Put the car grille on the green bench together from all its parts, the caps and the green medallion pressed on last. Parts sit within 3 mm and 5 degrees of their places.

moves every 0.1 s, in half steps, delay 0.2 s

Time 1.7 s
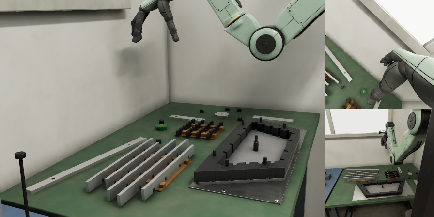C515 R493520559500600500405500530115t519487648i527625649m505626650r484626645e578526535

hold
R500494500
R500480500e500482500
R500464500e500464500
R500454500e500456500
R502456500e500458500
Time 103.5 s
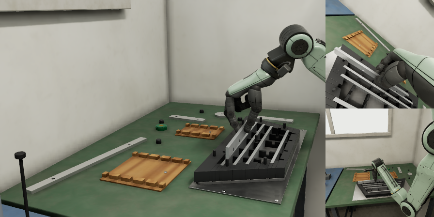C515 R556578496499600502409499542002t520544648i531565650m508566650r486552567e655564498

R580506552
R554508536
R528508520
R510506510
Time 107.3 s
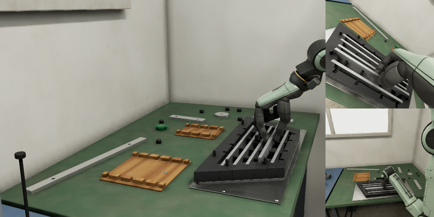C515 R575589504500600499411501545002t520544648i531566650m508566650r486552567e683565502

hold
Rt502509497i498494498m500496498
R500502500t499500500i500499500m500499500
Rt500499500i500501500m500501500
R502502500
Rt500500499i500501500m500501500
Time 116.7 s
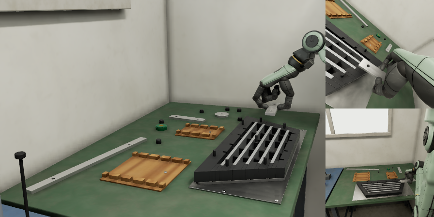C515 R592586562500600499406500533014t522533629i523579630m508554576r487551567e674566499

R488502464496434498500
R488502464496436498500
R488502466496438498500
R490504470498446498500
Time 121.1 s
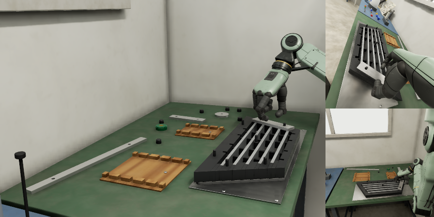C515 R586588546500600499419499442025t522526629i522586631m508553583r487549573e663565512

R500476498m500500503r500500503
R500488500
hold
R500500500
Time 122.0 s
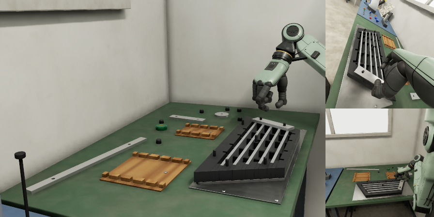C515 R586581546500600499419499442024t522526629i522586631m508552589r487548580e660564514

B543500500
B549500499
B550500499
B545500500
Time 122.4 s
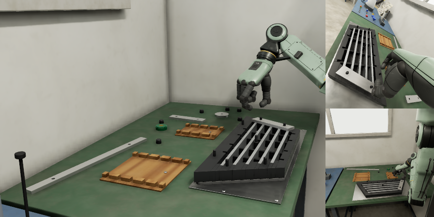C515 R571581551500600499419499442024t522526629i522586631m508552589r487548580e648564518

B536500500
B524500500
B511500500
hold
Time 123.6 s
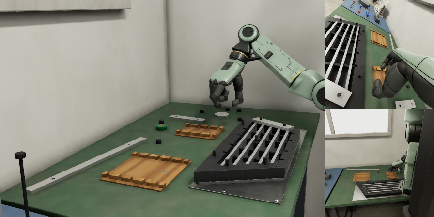C515 R553581557500600499419499442024t522526629i522586631m508552589r487548580e627564525

R460518552500488500500
R448526572500482500500
R444526578502480500500
R444526578502480502500
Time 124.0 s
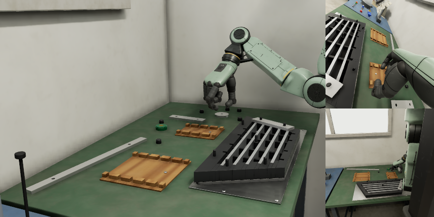C515 R546584565501600498423499436024t522526629i522586631m508552589r487548580e621563530

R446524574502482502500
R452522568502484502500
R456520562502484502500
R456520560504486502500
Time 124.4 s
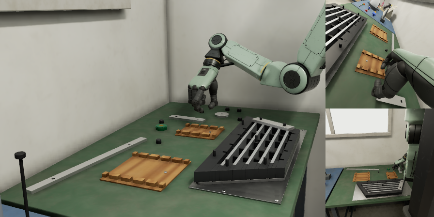C515 R535590582501600498434499425024t522526629i522586631m508552589r487548580e608555546

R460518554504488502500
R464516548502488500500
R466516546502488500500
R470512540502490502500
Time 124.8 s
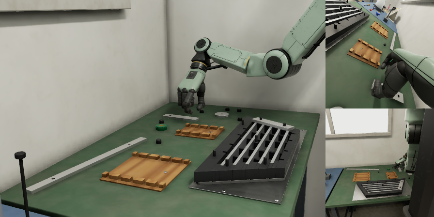C515 R526595595501600499442500418024t522526629i522586631m508552589r487548580e597545558

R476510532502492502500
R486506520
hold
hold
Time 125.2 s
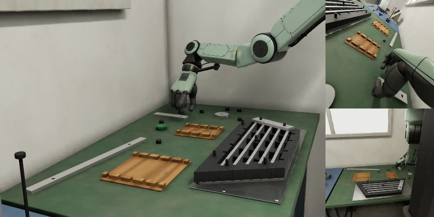C515 R520598603500600499449500414024t522526629i522586631m508552589r487548580e588533568

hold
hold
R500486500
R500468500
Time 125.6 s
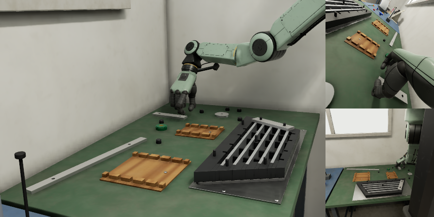C515 R519598603500600500448500414024t522526629i522586631m508552589r487548580e588532569

R500444500
R500430498
R500440500
R500460500
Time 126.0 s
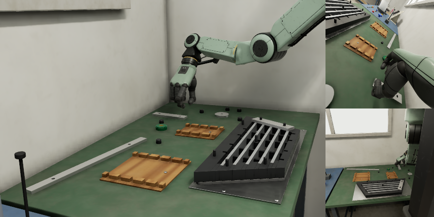C515 R519589603500600500448500414024t522526629i522586631m508552589r487548580e588532568

R500480500
R500494500
hold
hold
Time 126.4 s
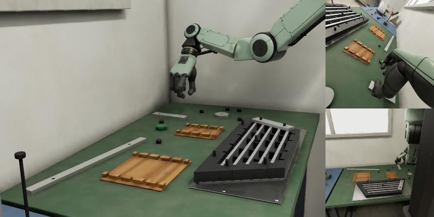C515 R520581603500600500448500414024t522526629i522586631m508552589r487548580e588532568

B504500500
B515500500
B529500500
B539500500
B541500500
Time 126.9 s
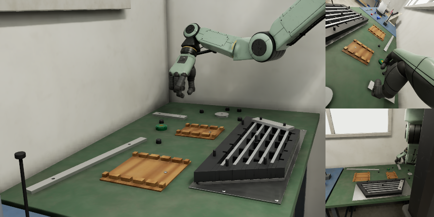C515 R518581604499600500448500414024t522526629i522586631m508552589r487548580e585532569

B535500499
B522500499
hold
hold
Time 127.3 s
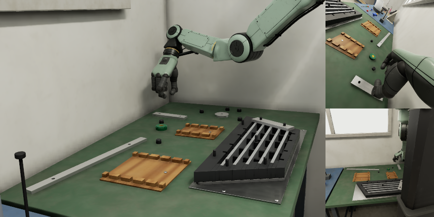C515 R500582610500600500448500414024t522526629i522586631m508552589r487548580e569532574

hold
hold
hold
hold
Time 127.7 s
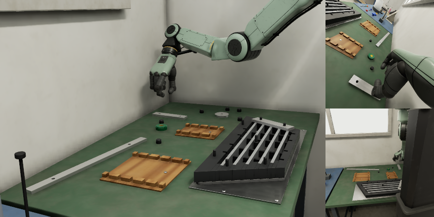C515 R500581610500600500448500414024t522526629i522586631m508552589r487548580e568532575

hold
hold
hold
hold
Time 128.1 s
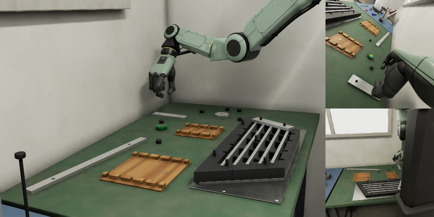C515 R499581610500600500448500414024t522526629i522586631m508552589r487548580e568532575

R500516506
R504534514
R510554522
R512568526
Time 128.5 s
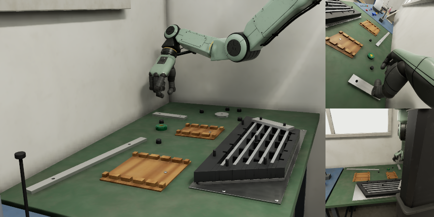C515 R499583610500600500448500414024t522526629i522586631m508552589r487548580e568532575

R508560522
R506540516
R504520508
hold
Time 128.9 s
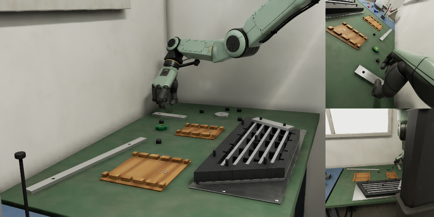C515 R502595615500600499448500414024t522526629i522586631m508552589r487548580e568528579

hold
R500500498500498500500
hold
hold
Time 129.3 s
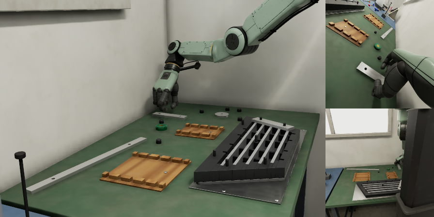C515 R502598616500600500448500414024t522526629i522586631m508552589r487548580e568527580

R500500500
hold
R500502500
R500510500
R498518500
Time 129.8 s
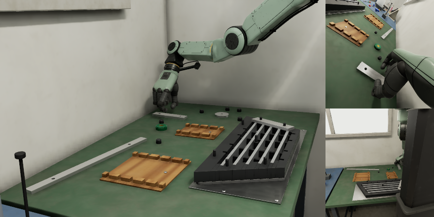C515 R502598616500600500449500414024t522526629i522586631m508552589r487548580e567527580

R500522500
R500522500
R500518500
R500512500t500502500i500498500
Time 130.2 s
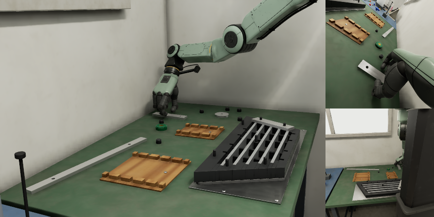C515 R502602616500600500449500414024t522526629i522586631m508552589r487548580e566525581

R500508500t500505500i501495500
hold
Ri501495500
Rt500502500i500495500
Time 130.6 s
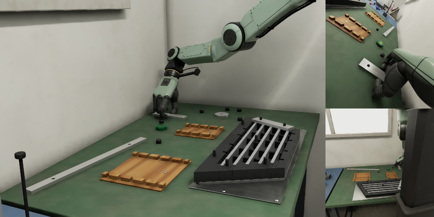C515 R502604616500600500449500414020t522529629i523583630m508552589r487548580e566524582

R500502500i500495500
Rt500498499i499500500
Rt500501499i500498499m500500499r500500499
Rt501504498i501496498m500500496r500500496
R500500500t501506498i501494498
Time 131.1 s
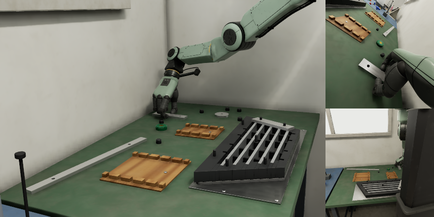C515 R502605616500600500449500414016t522530629i523579630m508552589r487548580e566523582

R500494500m500500496r500500496
R502488496t500507498i501493498m500500496r500500497
R504482484m500500496r500500497
R508478470i501492498m500500496r500500497
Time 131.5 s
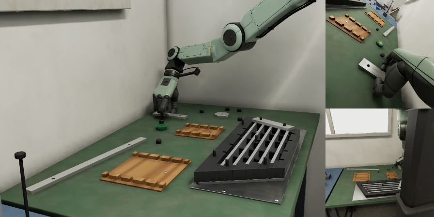C515 R502604616500600500449500414014t523532628i523578630m508553585r487548575e566524582

R514480456m500500496r500501497
R518486444
R520490438m500500497r500501497
R522490432m500501497r500501497
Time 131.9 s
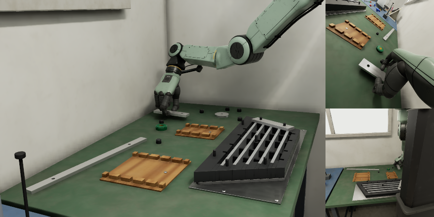C515 R504600609500600500449500414014t523533629i523578631m508553580r487549571e570534575

R524492420
R528492408
R531492398r500502499
R535490388
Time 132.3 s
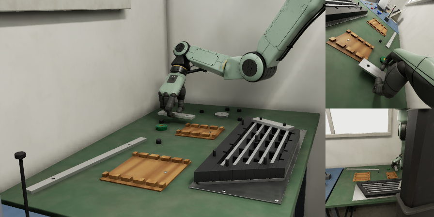C515 R509598593500600501449500414014t523533629i523578631m508554576r487550568e578547561

R537490380498500498500
R537490376
R537490376498496498500
R539490376496492498500
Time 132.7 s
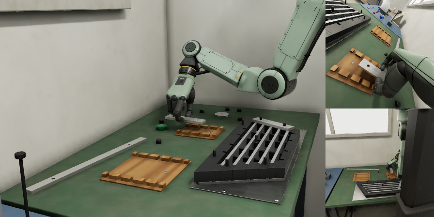C515 R517595568500600501449501414014t523533629i523578631m508554576r487552567e589558544

R539490374496488498500
R537490374498484500500
R537490374498480500500
R539490374496476498500
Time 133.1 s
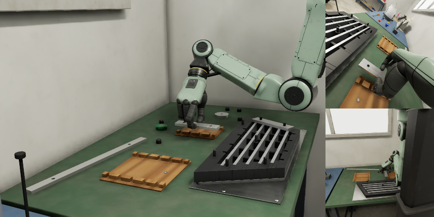C515 R525593540501600501455501411014t523533629i523578631m508554576r487552567e601564529

R537490376496474498500
R537490376496474498500
R537490376496476498500
R537490378498476500500
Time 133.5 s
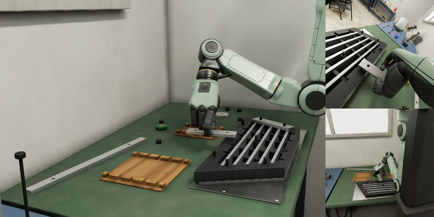C515 R533590513501600501472501404014t523533629i523578631m508554576r487552567e611565521

R535490380498476500500
R535490384496476498500
R531492390496478498500
R528496402496480500500
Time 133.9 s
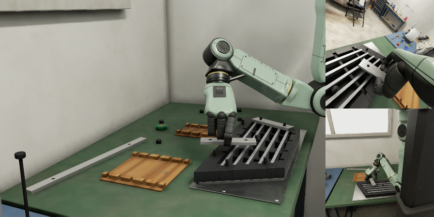C515 R542588486502600502490502401014t523533629i523578631m508554576r487552567e616566518

R524500420496484500500
R516502450496490500500
R506504476
R500504490498498498500
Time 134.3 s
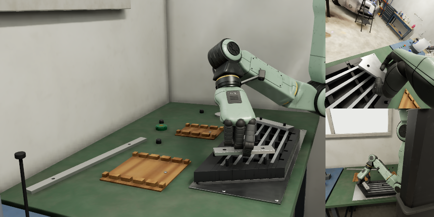C515 R547587467502600502503502400014t523533629i523578631m508554576r487552567e615566518

hold
R500500500498500500500
hold
R500498500
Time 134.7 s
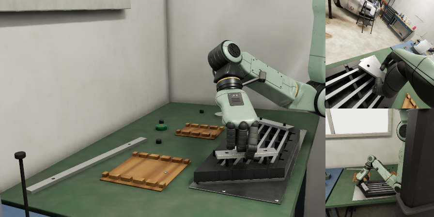C515 R548588465503600501505501400014t523533629i523578631m508554576r487552567e614566517

hold
hold
R498506500498500498500
R500510500498500496500
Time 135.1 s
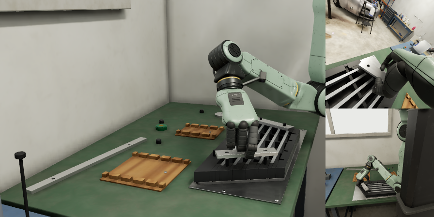C515 R548588465502600500504500400014t523533629i523578631m508554576r487552567e615566517

R500508500
R500506500
R500506498
R500506498
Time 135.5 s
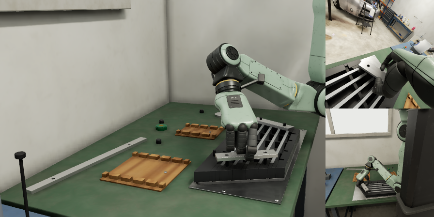C515 R548589465504600499504499400014t523533629i523578631m508554576r487552567e615566517

R500504500
R500504502t499505498i501492496
R500506502500500502500
R500506500
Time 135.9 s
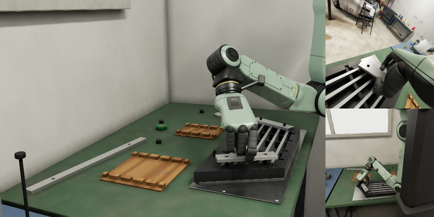C515 R548590465504600499504499400014t523533629i523578631m508554576r487552567e615566517

R500508500498500502500
R500510500
R500512500500500502500
R500514500
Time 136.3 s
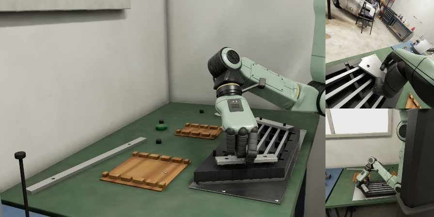C515 R548592465503600498504498400014t522533629i523578630m508554576r487552567e617566518

hold
hold
hold
Rt500503499i501496498
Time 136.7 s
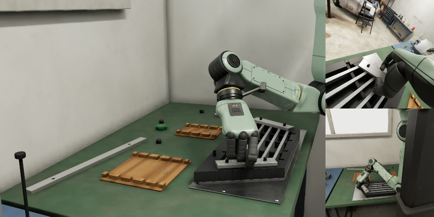C515 R548594465502600499504499400014t522533629i523578630m508554576r487552567e618566518

R500498500t499500500i500499500
Rt500499500i500501500
Rt500499500
Rt500499500i500501500
Rt500498500i500501500
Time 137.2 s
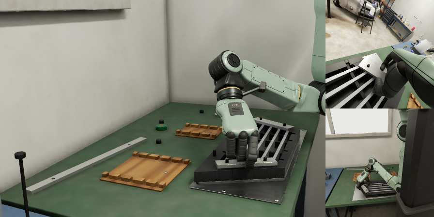C515 R548594465502600499504499400016t522532629i523580631m508554576r487552567e618566518

R500494500t500494501i499505500m500500501r500500501
R498486500t500494499i499506499m500499506r500498505
R488480504500506500500t500497499m500500507r500499506
R476476510500516500500t500503499i500499500m500500507r500499506
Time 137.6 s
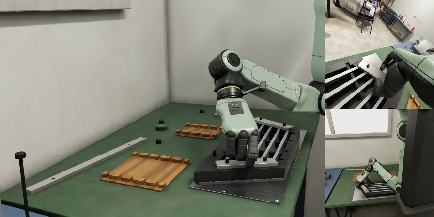C515 R548593465502600499504499400021t522528630i523583631m508554577r487552568e618566518

R454480516500530500500m500500507r500499506
R432486524500544500500m500499506r500498505
R414492532502554500500r500498505
R404498534502560500500m500500502
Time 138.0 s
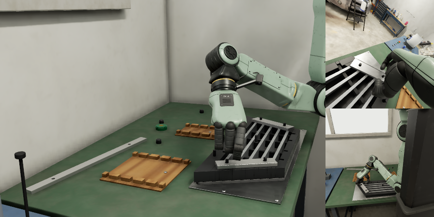C515 R540589467502600498488498401020t522529629i523584631m508553586r487550576e615566518

R402500536502564502500m500500501
R400500536502566502500
R400500536502566502500
R400500536502564504500
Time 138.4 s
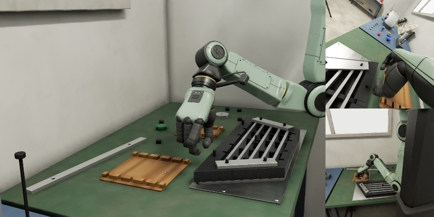C515 R519588475502600498445500417019t522530629i523583631m508552589r487548580e609565517

R400500536502564504500
R400500534502564502500
R400500534502566502500
R400500534502566504500
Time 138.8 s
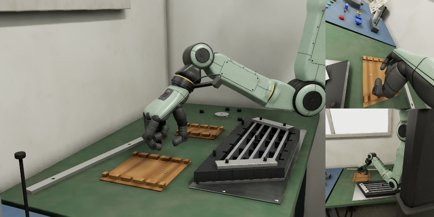C515 R497588484501600498412500453019t522530629i523583631m508552589r487548580e601564516

R400500536504564504500
R400502536504564502500
R402512534502564502500
R406522532502562502500
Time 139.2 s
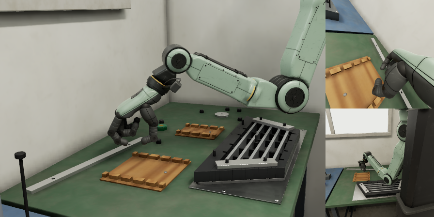C515 R475588492501600499400501500019t522530629i523583631m508552589r487548580e587561512

R416530528502554502500
R426534524502548502500
R442532520502538502500
R460524514502526502500
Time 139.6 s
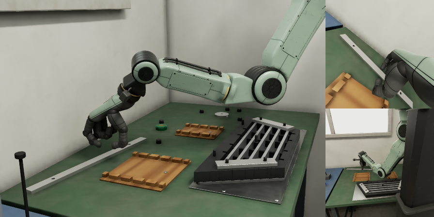C515 R456594499501600499410501543019t522530629i523583631m508552589r487548580e570553508

R478514508502516502500
hold
hold
hold
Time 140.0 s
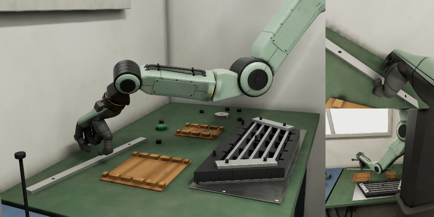C515 R448598502500600500419500558019t522530629i523583631m508552589r487548580e559546506

hold
R500504502
R502512502
R502520500
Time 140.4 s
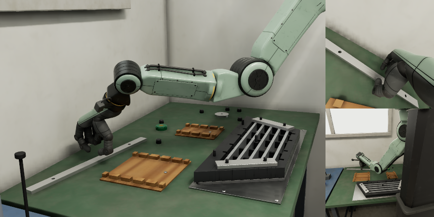C515 R448598502500600500419500558019t522530629i523583631m508552589r487548580e560546506

R502524500
R500524500
R500520500
R500512500t500502500i500498500
